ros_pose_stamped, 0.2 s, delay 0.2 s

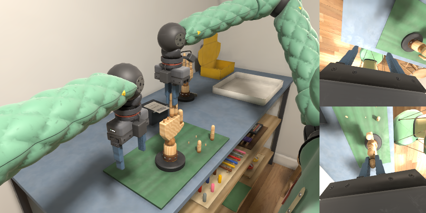R 552 -143 265, 1 0 -100, -99 11 -1, 15. L 534 103 206, 0 0 -100, 0 -100 0, 81. Camera 180 493 603, 50 -75 -44, -84 -54 -3
right_pose: {position: {x: 0.5516, y: -0.1427, z: 0.2647}, orientation: {x: -0.666, y: 0.746, z: -0.002, w: 0.003}}
right_gripper: {position: 0.0148}
left_pose: {position: {x: 0.5337, y: 0.1033, z: 0.2059}, orientation: {x: -1.000, y: 0.000, z: 0.000, w: 0.001}}
left_gripper: {position: 0.0814}

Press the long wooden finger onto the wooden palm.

right_pose: {position: {x: 0.5514, y: -0.1429, z: 0.2507}, orientation: {x: -0.666, y: 0.746, z: -0.002, w: 0.002}}
right_gripper: {position: 0.0000}
left_pose: {position: {x: 0.5332, y: 0.1034, z: 0.2062}, orientation: {x: -1.000, y: 0.000, z: -0.001, w: 0.001}}
